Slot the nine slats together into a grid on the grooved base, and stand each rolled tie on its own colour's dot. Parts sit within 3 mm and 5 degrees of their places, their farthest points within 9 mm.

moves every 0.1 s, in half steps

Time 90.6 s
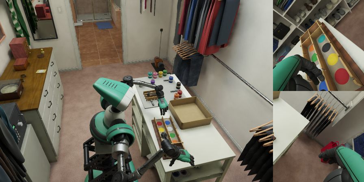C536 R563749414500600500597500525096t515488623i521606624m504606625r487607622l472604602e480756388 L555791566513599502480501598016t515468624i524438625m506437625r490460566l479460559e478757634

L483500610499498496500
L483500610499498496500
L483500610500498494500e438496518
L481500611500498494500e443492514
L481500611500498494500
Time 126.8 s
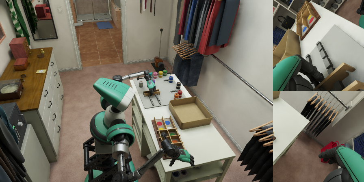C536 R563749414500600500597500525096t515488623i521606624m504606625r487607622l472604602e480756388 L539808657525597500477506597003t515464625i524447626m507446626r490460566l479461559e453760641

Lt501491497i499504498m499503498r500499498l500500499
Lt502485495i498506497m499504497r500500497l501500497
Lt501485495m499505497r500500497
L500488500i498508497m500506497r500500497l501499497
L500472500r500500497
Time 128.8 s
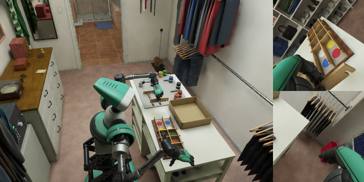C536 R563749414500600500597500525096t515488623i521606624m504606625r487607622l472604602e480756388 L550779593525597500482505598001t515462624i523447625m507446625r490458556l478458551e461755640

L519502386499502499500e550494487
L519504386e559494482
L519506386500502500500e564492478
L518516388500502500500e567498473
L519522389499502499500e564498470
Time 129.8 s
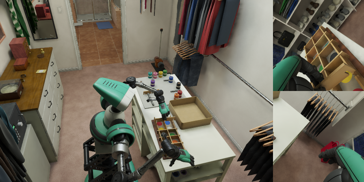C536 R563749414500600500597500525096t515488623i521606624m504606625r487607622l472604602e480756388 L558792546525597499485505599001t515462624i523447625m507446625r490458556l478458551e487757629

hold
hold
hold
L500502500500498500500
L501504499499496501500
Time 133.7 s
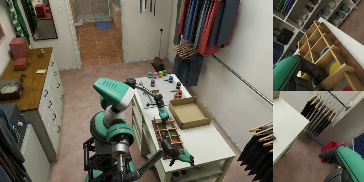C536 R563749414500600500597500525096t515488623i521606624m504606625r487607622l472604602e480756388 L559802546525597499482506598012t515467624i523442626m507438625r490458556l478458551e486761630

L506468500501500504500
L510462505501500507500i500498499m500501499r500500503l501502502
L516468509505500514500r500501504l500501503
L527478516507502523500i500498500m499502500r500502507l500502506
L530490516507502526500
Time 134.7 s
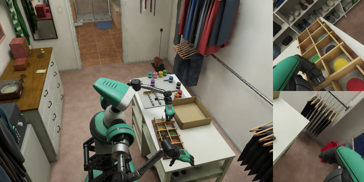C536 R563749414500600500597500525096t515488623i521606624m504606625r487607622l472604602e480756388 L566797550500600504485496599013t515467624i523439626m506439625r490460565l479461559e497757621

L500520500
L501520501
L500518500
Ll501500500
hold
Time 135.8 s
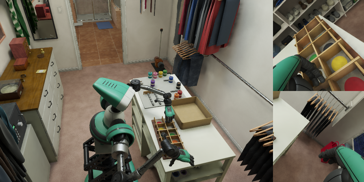C536 R563749414500600500597500525096t515488623i521606624m504606625r487607622l472604602e480756388 L566802550501600504484497599011t515467624i523442625m506440625r490460566l479461559e497759621

L500522503
L501518504i501496501
L500504506m501498501
L500488506i501495502
L500486503i501495502
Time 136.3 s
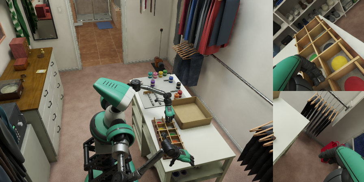C536 R563749415500600500597500525096t515488623i521606624m504606625r487607622l472604602e480756388 L566801550500600504484496599014t515467624i524438626m507439626r490460566l479461559e497759621

Li500499500
Li500501499
Li500502499m499500500
L500496500t500502500i500499500m499499500
L500480500i500499500
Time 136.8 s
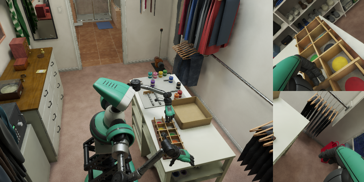C536 R563749414500600500597500525096t515488623i521606624m504606625r487607622l472604602e480756388 L566800550500600504484496599015t515468624i524438625m506438626r490460566l479461559e497758621

L498464507
L489462539500498497500e475482523
L480472577499498496500e454488541
L473484602499498496500e438498550
L471492612499498496500e431504549
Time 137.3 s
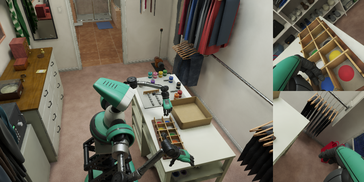C536 R563749414500600500597500525096t515488623i521606624m504606625r487607622l472604602e480756388 L562792566504600504483497598016t515469624i524438625m506438626r490460566l479461559e489756628

L471494615499498496500e427504544
L471496615499498493500e427504538
L468500614499498493500e430504533
L470500616499498493500e431502527
L471500615499498493500
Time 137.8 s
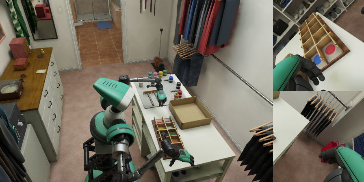C536 R563749414500600500597500525096t515488623i521606624m504606625r487607622l472604602e480756388 L554792596510599503481500598016t515469624i524438625m506438626r490460566l479461559e470757637

L471500615499498493500
L471502615499498493500
L471500615499498493500
L471500615499498493500
L471500615499498493500
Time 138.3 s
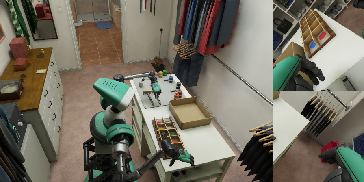C536 R563749414500600500597500525096t515488623i521606624m504606625r487607622l472604602e480756388 L547792626517598501479503598016t515469624i524438625m506438626r490460566l479461559e457757641

L471502615499498493500
L470504613499498493500
L470506613500498494500e496494501
L471508612500498494500
L476512602500498494500
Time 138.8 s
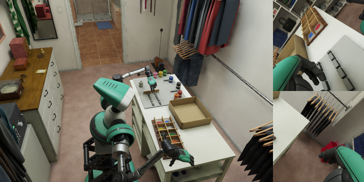C536 R563749414500600500597500525096t515488623i521606624m504606625r487607622l472604602e480756388 L539793655524597500478506597016t515469624i524438625m506438626r490460566l479461559e454757641

L478520587
L484526557501498499500
L493526531
L498516510
L500506503
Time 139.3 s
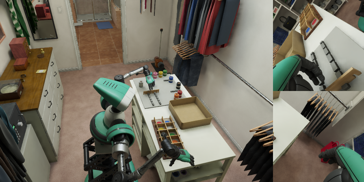C536 R563749414500600500597500525096t515488623i521606624m504606625r487607622l472604602e480756388 L537799666525597500477506597016t515469624i524438625m506438626r490460566l479461559e458758640

hold
hold
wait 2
L501506499
L501514499
L501522499
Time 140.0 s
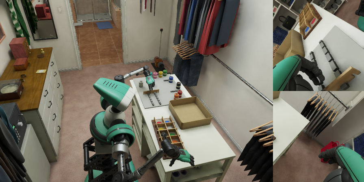C536 R563749414500600500597500525096t515488623i521606624m504606625r487607622l472604602e480756388 L537801666525597501477505597016t515469624i524438625m506438626r490460566l479461559e458759640

L501526499500500497500
L500528500
L499526501500500500500
L500520500
L500512500
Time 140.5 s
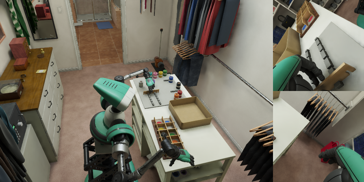C536 R563749414500600500597500525096t515488623i521606624m504606625r487607622l472604602e480756388 L537807666525597501477505597016t515469624i524438625m506438626r490460566l479461559e458761640

L499506499
hold
hold
hold
Lt500495500i500505500m500506500
hold
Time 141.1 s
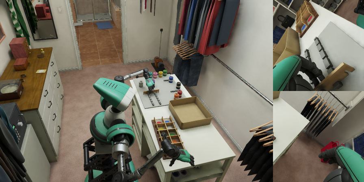C536 R563749414500600500597500525096t515488623i521606624m504606625r487607622l472604602e480756388 L537808666525597501477505597011t515467624i524440625m506441626r490460566l479461559e458761640

Lt500495500i500505500m500506500
Lt500496500i500505500m500506499
Lt500496500i500505500m500506500
Lt500501500i500506500m500501500
Lt500496499i499501500m500502499
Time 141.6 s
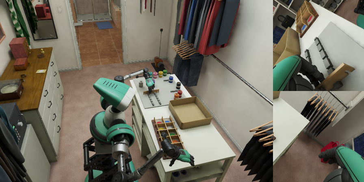C536 R563749414500600500597500525096t515488623i521606624m504606625r487607622l472604602e480756388 L537808666525597501477505597003t515465625i524447626m506446626r490460566l479461559e458761640

Lt501490496i499502498m500504497r500500499l500500499
Lt501484494i498504497m500506496r500500497l500500497
Li499506497l501500497
L500488500m499507497r500500497
L500470500t501487496r500500497l501499498
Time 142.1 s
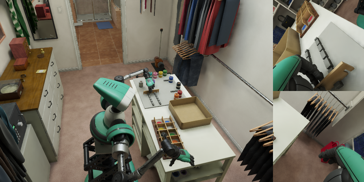C536 R563749414500600500597500525096t515488623i521606624m504606625r487607622l472604602e480756388 L537806666525597501477505597001t515461624i524446625m506446625r490460562l479461556e458761640

L502444493i498506498l500500498
L504420483m500508496r500500497l500500498
L508408464500502500500m500507496l500500498e490474501
L510410440r500499497l500499498e480474502
L515426414500502500500
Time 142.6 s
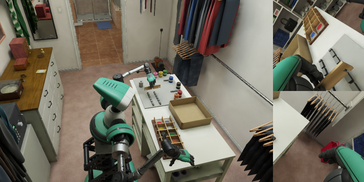C536 R563749414500600500597500525096t515488623i521606624m504606625r487607622l472604602e480756388 L539786656525597501478505597001t515462624i523446625m506446625r490459558l478460553e455756641

L517448399500502500500
L520464391r500499498l500499498
L521478385497504500500
L522488384
L522494384r500498499
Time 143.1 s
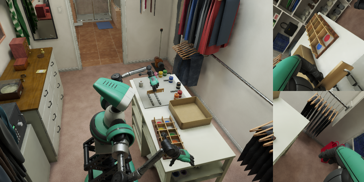C536 R563749414500600500597500525096t515488623i521606624m504606625r487607622l472604602e480756388 L544779628525597500480505598001t515462624i523446625m506446625r490458556l478459551e452755641

L521498382499502499500
L521500382500504500500e520496498
L521500382e527494497
L521500382499502499500e536496495
L522502384497502500500e540500494
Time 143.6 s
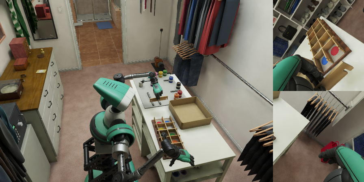C536 R563749414500600500597500525096t515488623i521606624m504606625r487607622l472604602e480756388 L550779597525597500482505598001t515462624i523446625m506446625r490457555l478459551e458755641

L521506385497504500500
L521514385
L521522385
L517536399499502499500
L513548419e542508484
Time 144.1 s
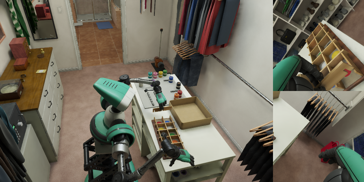C536 R563749414500600500597500525096t515488623i521606624m504606625r487607622l472604602e480756388 L555785569525597499484505599001t515462624i523446625m506446625r490457555l478459551e471756637

L510554448e523508490
L504546475
L500532494
L499516501
hold
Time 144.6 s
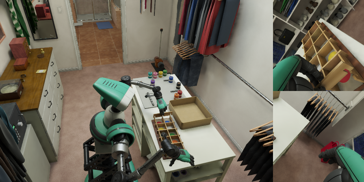C536 R563749414500600500597500525096t515488623i521606624m504606625r487607622l472604602e480756388 L556794564525597498484506599001t515462624i523446625m506446625r490457555l478459551e474758636

hold
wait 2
L500500500503506500500
L501504501503510500500
L501506501503508500500
L500506503
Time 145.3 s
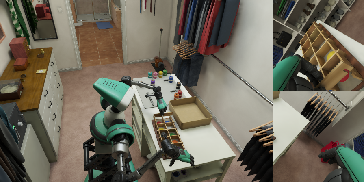C536 R563749414500600500597500525096t515488623i521606624m504606625r487607622l472604602e480756388 L556795564525597499489504599001t515462624i523446625m506446625r490457555l478459551e475758635

L499504501500502500500
hold
hold
hold
L499502499
L500504497
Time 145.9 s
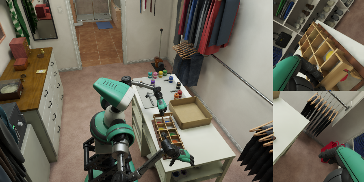C536 R563749414500600500597500525096t515488623i521606624m504606625r487607622l472604602e480756388 L556795564525597498490504599001t515462624i523446625m506446625r490457555l478459551e475759635

L499508499
L499508499
L500512500
L500514500
L500514500
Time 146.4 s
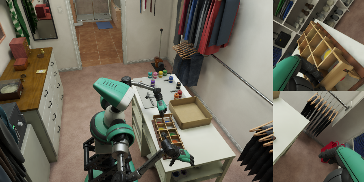C536 R563749414500600500597500525096t515488623i521606624m504606625r487607622l472604602e480756388 L556798564525597498490504599001t515462624i523446625m506446625r490457555l478459551e475760635

L499514501
L500514500500498500500
L499516499
L499514499
L499514501
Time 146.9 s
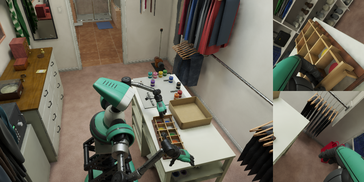C536 R563749414500600500597500525096t515488623i521606624m504606625r487607622l472604602e480756388 L556802564525597499489504599001t515462624i523446625m506446625r490457555l478459551e475761635

hold
L500504500
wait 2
Lt500493498i500503499m500503499
Lt500499500i500499500m500500501
Lt500501500m500499500
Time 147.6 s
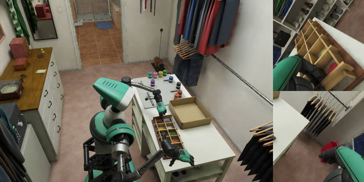C536 R563749414500600500597500525096t515488623i521606624m504606625r487607622l472604602e480756388 L556803564525597499489504599002t515463625i524445625m506447625r490457555l478459551e475761635

Lt500501500i500498500m500498500
Lt500502499i500498500m500497500
Lt500502500i500497500m500496501
Lt500504500i500496500m500494501
Lt500503500i500497500m500493501
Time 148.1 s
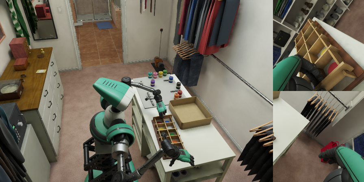C536 R563749414500600500597500525096t515488623i521606624m504606625r487607622l472604602e480756388 L556803564525597499489504599008t515466624i524442625m506445624r490457555l478459551e475761635

Lt500502500m500493502
Lt500499500
L501492501t500499500m501495502
L503480500501500501500
L507468502501500504500m500498501r500501501l500500501
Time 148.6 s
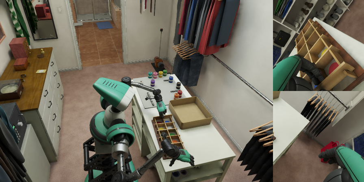C536 R563749414500600500597500525096t515488623i521606624m504606625r487607622l472604602e480756388 L556801564525597499489504599013t515467624i524440625m507438625r490457555l478459551e475761635

L510460505502500509500m500501500r500502504l500501504
L518466508503498516500i500499500m500502500l501503504
L529478514504496523500r500502506l501502505e547480477
L533492516506494527500r500501504l500500503
L533500516506494524500r500500504l500500503
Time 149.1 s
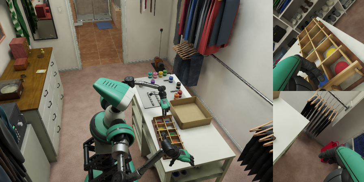C536 R563749414500600500597500525096t515488623i521606624m504606625r487607622l472604602e480756388 L561795567509600502486499599013t515467624i524439625m507439625r490460562l478461556e484757631

L523504511505496517500r500500503
L511510506504498510500l501500502
L503514503r500500502
L500518500
L500520500l500500501
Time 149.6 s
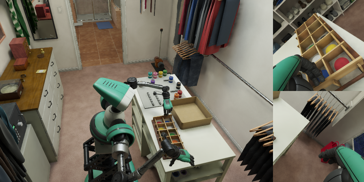C536 R563749414500600500597500525096t515488623i521606624m504606625r487607622l472604602e480756388 L564797568500600505485495599012t515467624i524439625m507440625r490459566l479461559e489757628

L499524501
L500522503
hold
hold
hold
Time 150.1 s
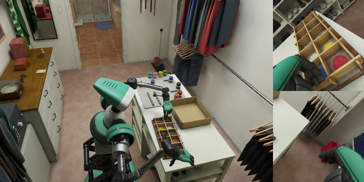C536 R563749414500600500597500525096t515488623i521606624m504606625r487607622l472604602e480756388 L564801569500600505484495599013t515467624i524439625m507439625r490459566l479461560e489759628

hold
L500500500
L500504500
L500510500
L499514499
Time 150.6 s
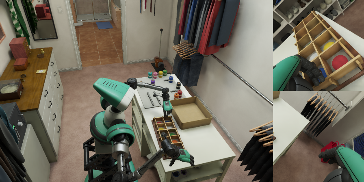C536 R563749414500600500597500525096t515488623i521606624m504606625r487607622l472604602e480756388 L564802568501600505484496599012t515467624i523440625m507440625r490459566l479461560e489759628

L500518500
L500520503
L500520503
L500510506i501496502m499497501
L500494506
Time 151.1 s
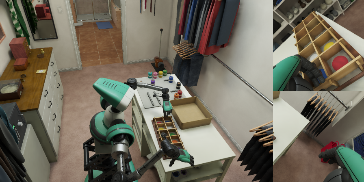C536 R563749414500600500597500525096t515488623i521606624m504606625r487607622l472604602e480756388 L564802568501600504484496599011t515467624i523441625m506440625r490459566l479461560e489759628

L501486504i501495502m500497501
L500486500m500499500
L499492499i500501500m501500500
Lm500501500
Li500502499
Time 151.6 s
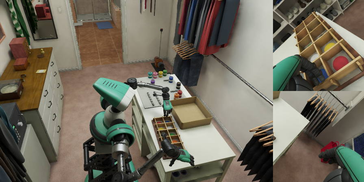C536 R563749414500600500597500525096t515488623i521606624m504606625r487607622l472604602e480756388 L564800568500600505485495599013t515467624i524439626m506439625r490459566l479461560e489759628

L500490500t500506500i500495499m500495500
L500472500t500511500i500489500m500489500e500484500
L493458517500498500500t500516500i500484500m500485500e488478508
L482452546500492500500t500518500i500483500m500483500
L469458576499486501500t500514500i500487500m500487500
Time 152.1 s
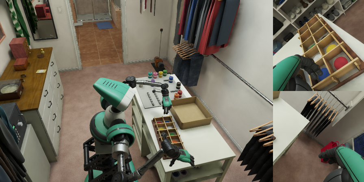C536 R563749414500600500597500525096t515488623i521606624m504606625r487607622l472604602e480756388 L561791574500600505481495598050t515485625i524420625m506420625r490459566l479461560e486755630

L461472597499482501500
L457486605499480501500
L459492607500478500500e417496534
L459496607500476500500e418494528
L459498607500474500500
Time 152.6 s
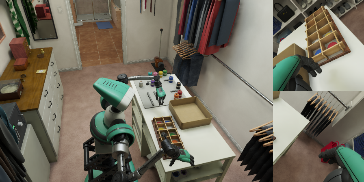C536 R563749414500600500597500525096t515488623i521606624m504606625r487607622l472604602e480756388 L551788602500600504462497592060t515491624i524416626m506416625r490459566l479461560e466754639

L456500607499472501500
L457498608499472501500
L457500608500472500500
L459500607500472500500
L459500607500470500500
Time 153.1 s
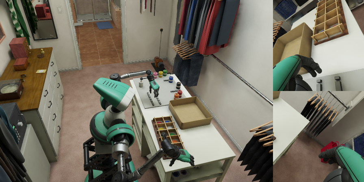C536 R563749414500600500597500525096t515488623i521606624m504606625r487607622l472604602e480756388 L540789629499600502440498580060t515491624i524416626m506416625r490459566l479461560e448755641

L459498607499470499500
L457500608499472499500
L456500607500472500500
L456500607500472500500
L459500607500472500500
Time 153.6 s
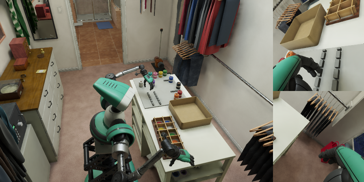C536 R563749414500600500597500525096t515488623i521606624m504606625r487607622l472604602e480756388 L528788657500600500421500562060t515491624i524416626m506416625r490459566l479461560e438755641

L459500607500474500500
L459500607500476500500
L457502608500476500500
L459504607500478500500
L461506600501480499500
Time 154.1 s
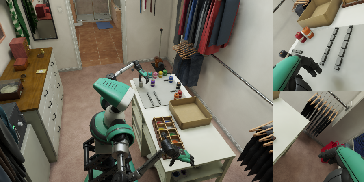C536 R563749414500600500597500525096t515488623i521606624m504606625r487607622l472604602e480756388 L517789685500600499410501543060t515491624i524416626m506416625r490459566l479461560e439755641

L465508590503484500500
L472512568501488501500
L485516543501492501500
L493514522
L497508508
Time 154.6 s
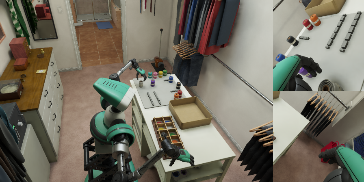C536 R563749414500600500597500525096t515488623i521606624m504606625r487607622l472604602e480756388 L512793698500600499407500536060t515491624i524416626m506416625r490459566l479461560e447755641

hold
hold
hold
hold
L501506501
L503514503
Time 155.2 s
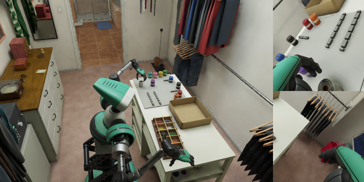C536 R563749414500600500597500525096t515488623i521606624m504606625r487607622l472604602e480756388 L512793698500600500407500536060t515491624i524416626m506416625r490459566l479461560e447756641

L503522503
L501526501501500499500
L500526500
L499526499
L499520499
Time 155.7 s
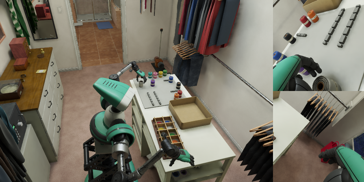C536 R563749414500600500597500525096t515488623i521606624m504606625r487607622l472604602e480756388 L513800698501600500407500536060t515491624i524416626m506416625r490459566l479461560e446757641

L500512500
hold
L500502500
hold
hold
Lt500496500i500502500m500503500
